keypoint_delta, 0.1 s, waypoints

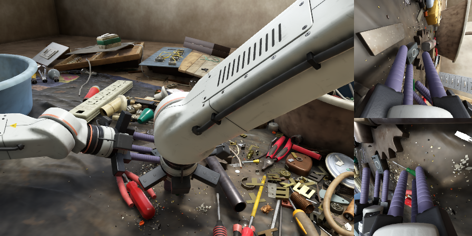R 2 371 458, -5 84 54, 90 27 -34, 23. L -51 356 564, 76 44 47, 38 -90 23, 40. Camera 388, 1 42 91, 100 -2 0

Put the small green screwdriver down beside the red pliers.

R501495500498500500498500500 L501503500494514498503493502
